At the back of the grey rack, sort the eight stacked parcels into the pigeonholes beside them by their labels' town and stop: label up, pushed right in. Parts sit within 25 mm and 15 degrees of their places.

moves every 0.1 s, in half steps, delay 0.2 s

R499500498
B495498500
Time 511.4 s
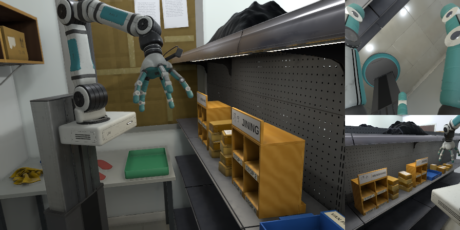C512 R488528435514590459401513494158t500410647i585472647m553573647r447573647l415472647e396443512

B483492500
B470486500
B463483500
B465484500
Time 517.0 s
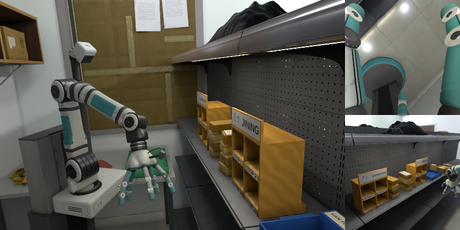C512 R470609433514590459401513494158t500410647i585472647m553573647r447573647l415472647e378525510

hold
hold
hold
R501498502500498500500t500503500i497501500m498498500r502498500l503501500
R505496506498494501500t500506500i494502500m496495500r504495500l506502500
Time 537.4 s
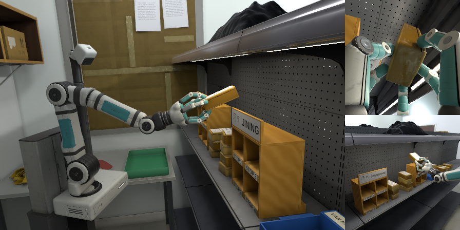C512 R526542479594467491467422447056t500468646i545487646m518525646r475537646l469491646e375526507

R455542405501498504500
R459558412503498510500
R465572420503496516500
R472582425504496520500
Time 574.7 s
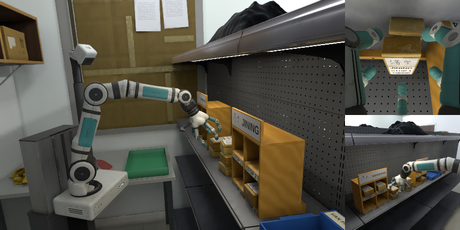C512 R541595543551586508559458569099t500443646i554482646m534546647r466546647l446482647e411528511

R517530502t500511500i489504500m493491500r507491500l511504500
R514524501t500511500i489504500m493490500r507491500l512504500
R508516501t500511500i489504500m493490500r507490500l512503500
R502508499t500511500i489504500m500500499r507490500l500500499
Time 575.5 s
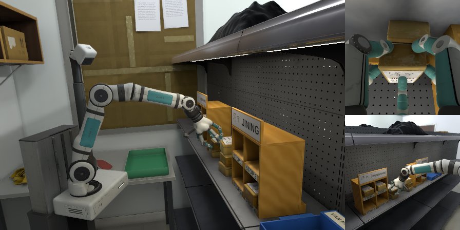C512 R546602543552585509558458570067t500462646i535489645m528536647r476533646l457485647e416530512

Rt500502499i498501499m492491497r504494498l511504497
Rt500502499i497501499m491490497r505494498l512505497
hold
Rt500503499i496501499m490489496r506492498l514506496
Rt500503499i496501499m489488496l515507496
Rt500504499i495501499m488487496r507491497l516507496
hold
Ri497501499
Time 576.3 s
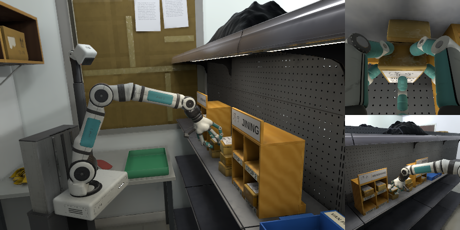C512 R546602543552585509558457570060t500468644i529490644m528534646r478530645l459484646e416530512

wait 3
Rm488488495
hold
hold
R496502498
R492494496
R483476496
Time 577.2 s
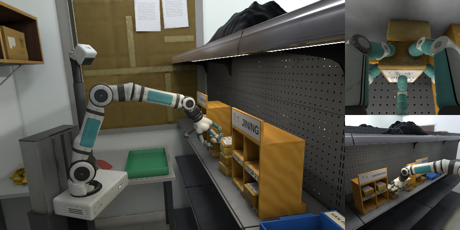C512 R546602543552585509558457570058t500469644i529490643m528534646r480528644l459484646e416530512

R474456490
R461434480501498502500r503496499
R446428466501496502500
R429430452501494502500
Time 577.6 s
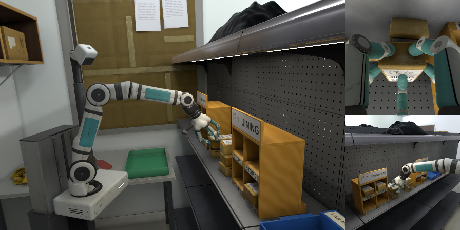C512 R541594541551586509558458570056t500468644i529489643m528534646r481526643l459483647e411528510

R419442439501494504500
R416454432501492504500m488488495
R415466428503490503500r502497499
R417474418503492503500
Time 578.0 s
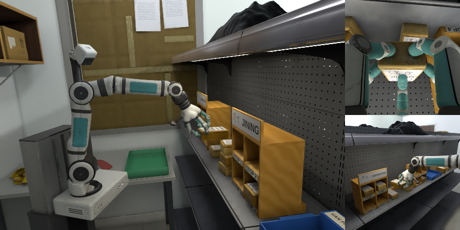C512 R525582529548587512555459572056t500468644i529489643m528534646r481526643l459483647e394525505

R425480409501494502500
R442486400502496499500
R459490394500500497500
R479492386499506496500
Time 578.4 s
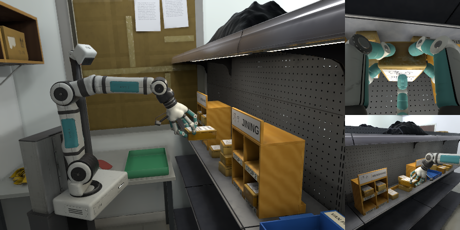C512 R509577511548586517551457574056t500468644i529489643m528533646r481526643l459483647e378525504

R492490383496510495500
R502492382496512495500l515508495
R507492383496514495500
R514492385498514494500
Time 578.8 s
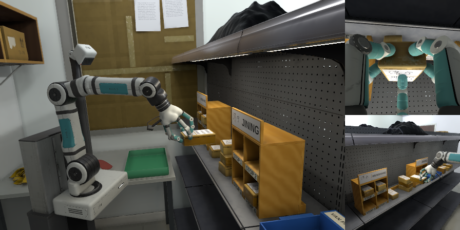C512 R507575486551585513554456572056t500468644i529489643m528533646r481526643l459483647e377525507

R520492388496512493500
R528496399498510491500
R532496417500506490500
R530498439501504489500m489487495
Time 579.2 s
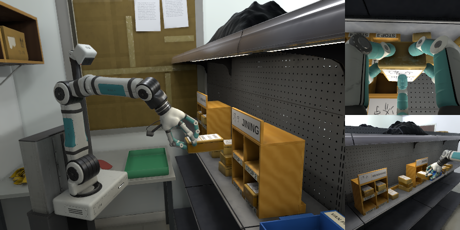C512 R512574460557582507558454567056t500468644i529489643m528533646r481526643l459483647e386525505

R525498461501502492500
R515498480501500494500
R506498492
R500498497m488488495
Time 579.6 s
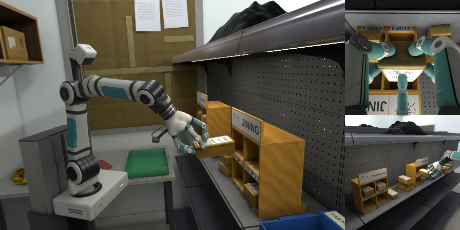C512 R517574453561579507556451567056t500468644i529489643m529533646r481526643l459483647e392525501

hold
hold
R506498501r501497500
R516500500501498502500
R531502503501496502500
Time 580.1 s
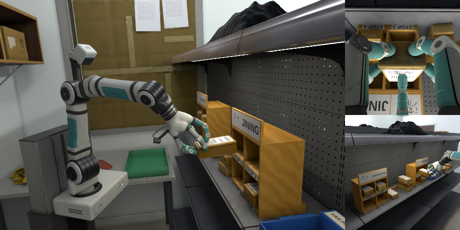C512 R518574453561579507556450567056t500468644i529489643m529533646r481526643l459483647e393525501

R545504504l516508495
R555506507500498497500
R556506506501498494500
R552508507501500494500i497502499
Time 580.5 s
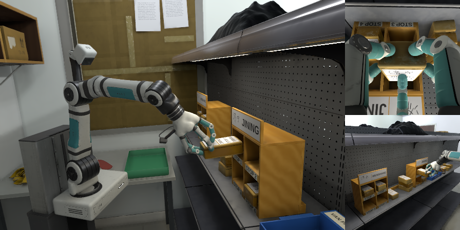C512 R528575454561579509555450568056t500468644i529489643m529533646r481526644l459483647e400526497

R548508508501500494500
R541506505501500494500m489488495
R529506504i498501500m491491497r501498500l512506497
R517504502i499500500m497497499r500499500l504502499
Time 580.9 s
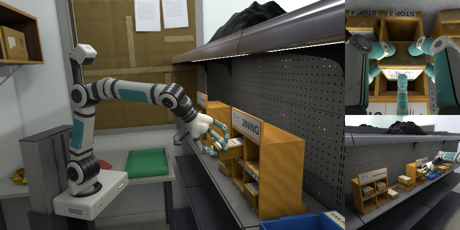C512 R538577455563577509553449568056t500468644i529489643m529533646r481526644l459483647e408528494

R507502499t500499500i501500500m500501500r500501500l499500500
Rr499501500
Rt500499500i502500500m500501500
R497498500t500498500r499501500l499500500
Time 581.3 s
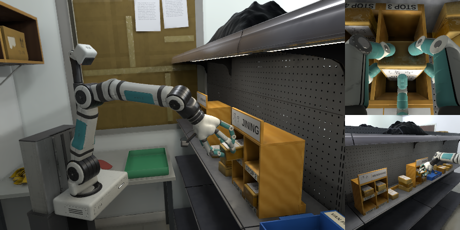C512 R542578455564577509552448568058t500468644i529489643m530534647r481526644l458482647e410528493

Rt500496500i503499500m501502500r498503500l498499500
R489500499t500490501i510497501m503506499r494508501l493499499
R477500498502502496500t500486502i515496502m504510499r491512502l491499499
R461498493501504492500t500485503i516496503m503509500r491513503l491500500
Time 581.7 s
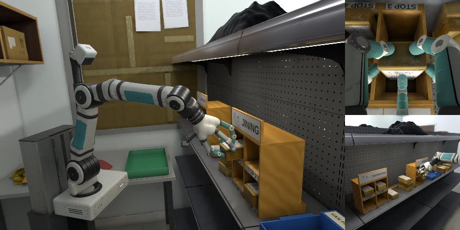C512 R541579456564577510552448568065t500463644i533487644m531537647r478529644l455482647e409528493

R447498492501504489500t500490502m501505500r494509502l495501500
R437504492i507499501m499501501l499501501
R437510492502502496500t500498500m498499500r498502500l501501500
R451524494l502501500
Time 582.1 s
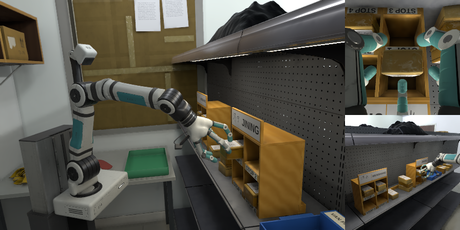C512 R533579455568573509551444566090t500449647i548484646m533545646r470541647l447482646e399526497

R471534496t500499500m498498500r499501500
R496536498m499499500
R516532500l501501500
R534520503
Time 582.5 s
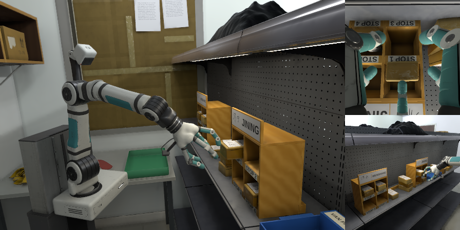C512 R525584454569572509550443565090t500447647i550484646m532543647r469542647l449483647e395525499

R543506506
R546500506
R541498505
R528496503
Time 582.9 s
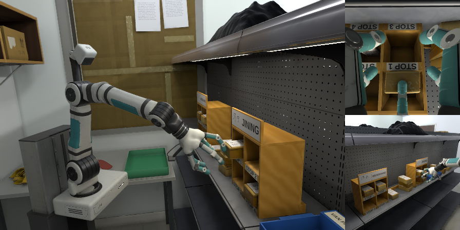C512 R533588454569572509551443565090t500447647i550484646m531543647r469542647l449483647e402526496

R514496501499500498500r500501500
R506498501
hold
hold
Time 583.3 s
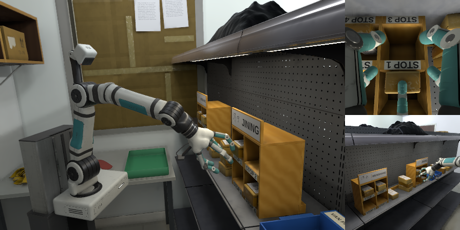C512 R539588455569572508550444565090t500447647i550484646m531543647r469542647l449483647e405527495

hold
R492496499t500498500i502499500m501501500r498502500l499500500
R484494500t500495500i505498500m503504500r496505500l496499500
R474492503t500495500
R465488511501500502500r498503500
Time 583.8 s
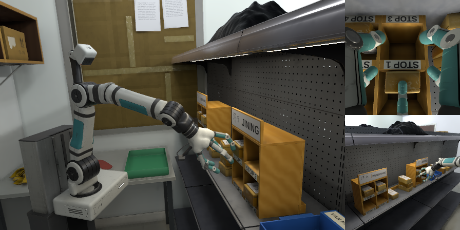C512 R538588455569572508550444565092t500446647i551483646m532543647r468544647l449484647e404527495

R464484532501498504500l498499500
R472482557499498506500
R489482584498502507500
R509478599498506507500
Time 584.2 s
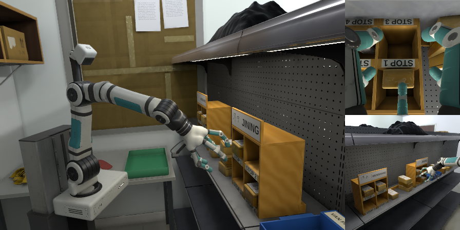C512 R531585462567573509551445566100t500442647i555482646m534547647r466547647l445482647e397525499

R527480605500510503500
R538484603502512499500
R535492593503510497500
R528500578503508497500
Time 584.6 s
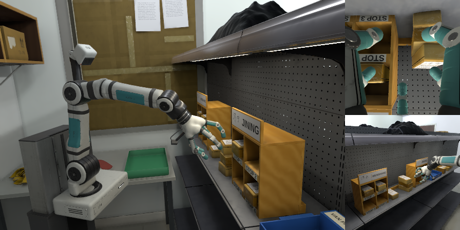C512 R536582484566575504557447563100t500442647i555482646m534547647r466547647l445482647e395525502

R520508556502506499500
R515510537500504497500
R508508519
R502504506500500500500
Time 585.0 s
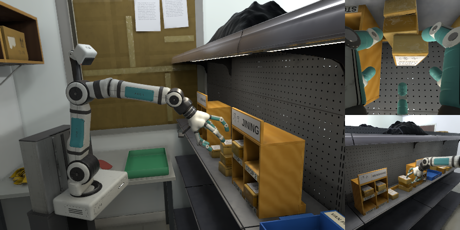C512 R541583497567574501559446559100t500442647i555482646m534547647r466547647l445482647e398525503

R498500501
hold
hold
hold
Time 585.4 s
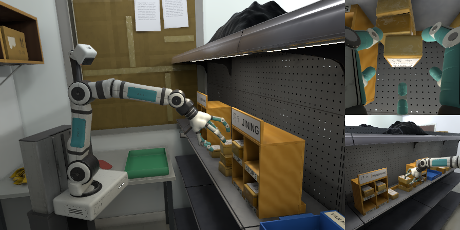C512 R543584499567574500560446559100t500442647i555482646m534547647r466547647l445482647e399525503

R502504499500502500500
R507510499t500502500i498501500m499499500r501499500l502501500
R513518500500502500500t500505500i495502500m497496500r503496500l505502500
R519522498t500509500i492503500m495493500r505493500l508503500
R522526498t500510500i490503500m494491500r506491500l510503500
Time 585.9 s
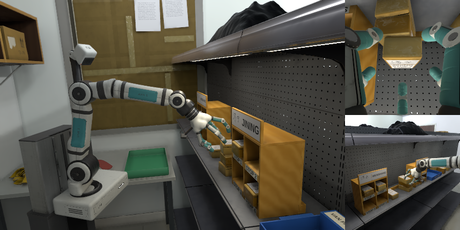C512 R544585499567574500560446559099t500443647i554482646m534547647r466547647l446482647e401526503

R522524498t500511500i489504500m493490500r507490500l511503500
R514518499t500511500i489504500m493490500r507490500l511504500
R507508499t500511500i489504500m497497500r507490500l504501500
R502506499t500502500i499500500m498498500r501499500l502501500
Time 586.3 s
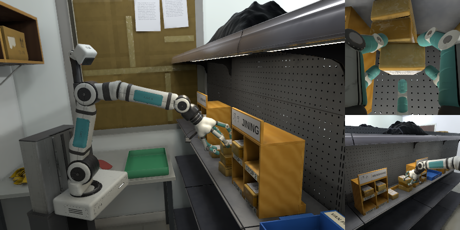C512 R549591499567574499561446558076t500455647i543486647m528537647r473537647l456485647e407527503

Rt500501499i498500499m496494498r502498499l507503498
Rt500503498i494502497m492489497r504495497l513504497
Rt500508497i488504495m489486495r507490495l517506495
Rl517506495
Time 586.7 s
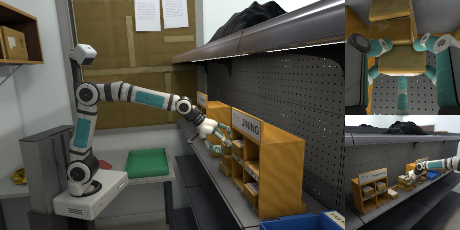C512 R550592499567574499560446558066t500461646i537488646m527537647r477531646l456486647e407527503

Ri494502498r503495498
Ri496502499
R496500498
R493494498
R486482499
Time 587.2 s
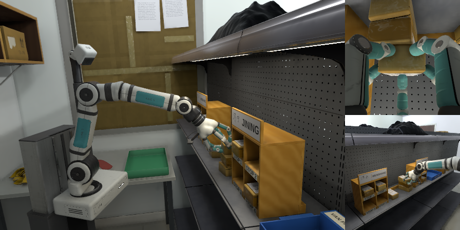C512 R550591499567574500560446559056t500469644i530490643m527535646r481525643l458485646e407527503

R476464496
R458448493501500502500
R439444488502498506500
R417450478502494509500
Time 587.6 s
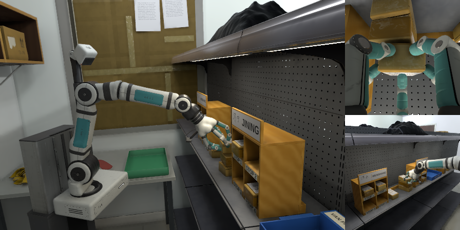C512 R547587499567575500561446558054t500469644i530489644m527535646r482524643l458484646e402526503

R402460466502492509500
R399472453502494506500
R404482439504494505500
R415496425501494502500
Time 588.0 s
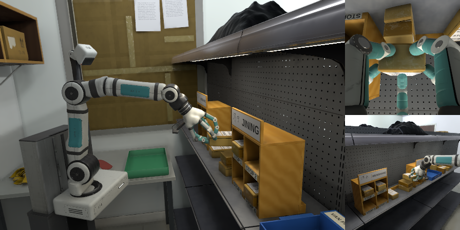C512 R529578494562578503561449560054t500469644i530489644m527535646r482524643l458484646e386525504

R429508413502496499500
R450526407502498496500
R473544403499498493500
R496562410498498491500
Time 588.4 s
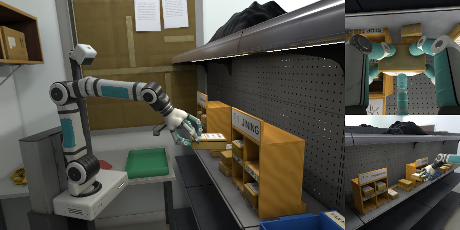C512 R512578478562578507559448561054t500469644i530489644m527535646r482524643l458483646e378525508

R511574421499500493500
R520578437499500493500
R525570451498498491500
R523554465496496493500
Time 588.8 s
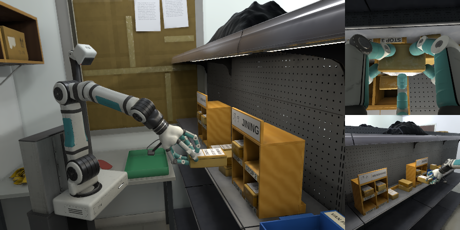C512 R512592459566575508555445562054t500469644i530489644m527535646r482524643l458483646e386525505

R518536478496496495500
R511522488497496497500
R506510495
hold
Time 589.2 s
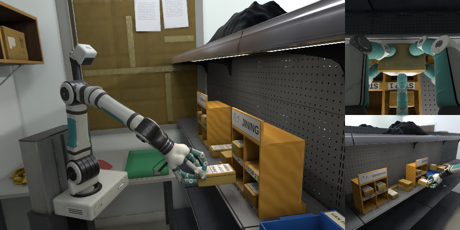C512 R517603453569572509551444565054t500469644i530489644m527535646r482524643l458483646e394525500

hold
hold
R497498500500500497500
R500498500
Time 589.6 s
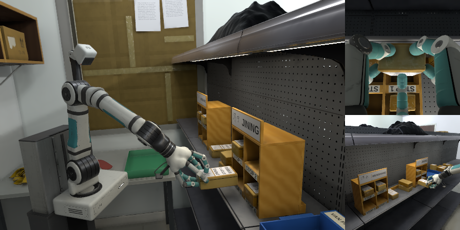C512 R518604452569572509550444566054t500469644i530489644m527535646r482524643l458483646e394525500

R506498501500500500500
R515500503498498501500
R532502505
R548504508
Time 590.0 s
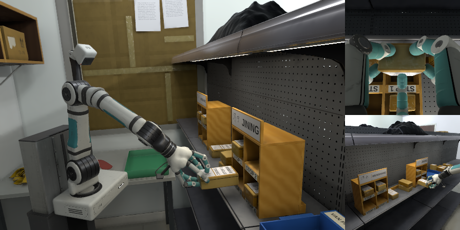C512 R520604453569572509550444566054t500469644i530489644m527535646r482524643l458483646e396525499

R556504508500500497500
R558504507
R553504505499500496500
R546506506
